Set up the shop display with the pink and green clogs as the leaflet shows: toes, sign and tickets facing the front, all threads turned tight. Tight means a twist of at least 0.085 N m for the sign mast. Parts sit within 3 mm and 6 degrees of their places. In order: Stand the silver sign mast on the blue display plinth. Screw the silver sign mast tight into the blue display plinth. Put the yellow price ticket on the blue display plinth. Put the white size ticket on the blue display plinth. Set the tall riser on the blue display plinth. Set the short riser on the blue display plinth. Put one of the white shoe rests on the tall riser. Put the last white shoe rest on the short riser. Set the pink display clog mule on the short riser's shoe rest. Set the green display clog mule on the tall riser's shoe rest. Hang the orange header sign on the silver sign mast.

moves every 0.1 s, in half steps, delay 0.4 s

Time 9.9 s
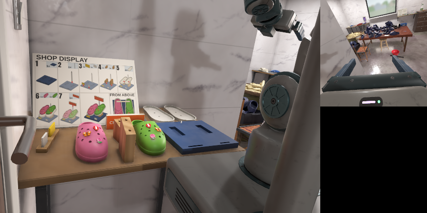C515 R598481447569529566566513426110e579429330

hold
R493506504498498501500
R482514509496494501460
R462530519492486500460
R442546529485480500460
R427558535482474501460
R418564539480472501468
R418566539480470501500
R416566540480470503500
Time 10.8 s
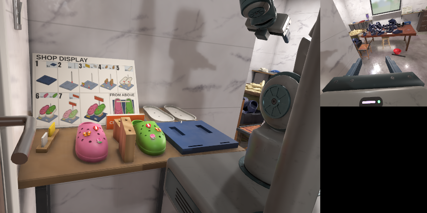C515 R592485449564532570571510430059e579429332

R415566538480470503500
R415564538480470501500
R417566537480470501500
R417566537480470501500
R416566536480470501500
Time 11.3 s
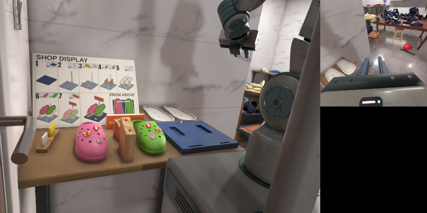C515 R570502460545546577587500450027e575425347

R415564536480470503500
R415564536480470503500
R416564536480470501500
R418566535480470501500
R418564533480470503500
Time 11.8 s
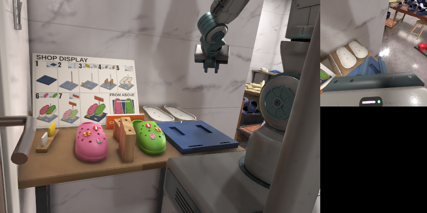C515 R547520470523561576597493476027e566424367

R416564534480470503500
R416564534480472501500
R418564535480472501500
R418562535480470503500
R422560532482470503500
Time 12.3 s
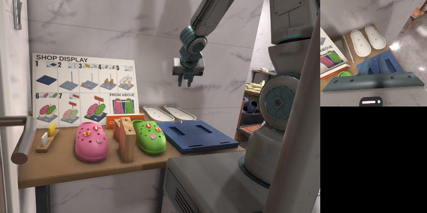C515 R525538479503575567600493504027e556429387

R424558531482472503500
R439548525486478502500
R459532518490484501500
R477514508
R493504504498496501500
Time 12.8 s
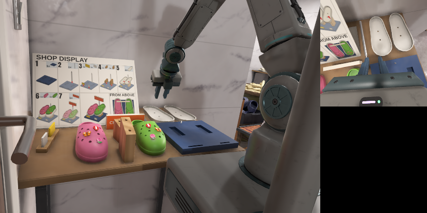C515 R502555487486585550595497531027e550440408

hold
R502500499
hold
hold
hold
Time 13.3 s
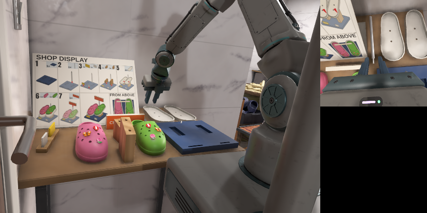C515 R494561491481588543591500541027e552449421

R500506500
R499514502
R495528504
R491538507498502501500
R491546507
R494548508
